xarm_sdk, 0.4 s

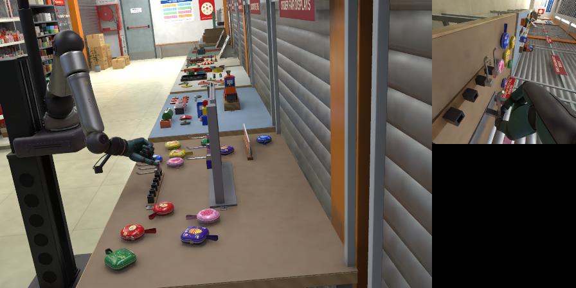R 456 -230 101, 84 0 -55, 0 100 -1, 4, tips 15 32 124, 16 58 126, 7 44 68, -10 40 60, -21 40 55. Base. Camera 702 -1714 617, -1 95 -30, 100 -1 -9
arm.set_servo_cartesian([455.9, -229.9, 101.3, -179.4, 57.0, -179.4])
arm.set_gripper_position(35)
arm.move_thumb(15.4, 32.0, 124.3)
arm.move_index(15.8, 57.8, 125.7)
arm.move_middle(6.7, 44.2, 67.8)
arm.move_ring(-9.6, 39.8, 60.4)
arm.move_little(-21.0, 39.5, 54.7)
base.move(0.0, 0.0, 0.0)

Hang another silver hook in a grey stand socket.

arm.set_servo_cartesian([531.7, -284.8, 186.5, -180.5, 55.6, -180.7])
arm.set_gripper_position(0)
arm.move_thumb(16.2, 44.7, 120.6)
arm.move_index(17.8, 45.2, 121.8)
arm.move_middle(6.7, 44.3, 62.9)
arm.move_ring(-9.6, 40.8, 57.4)
arm.move_little(-21.2, 41.0, 51.3)
base.move(0.2, 0.1, 0.0)
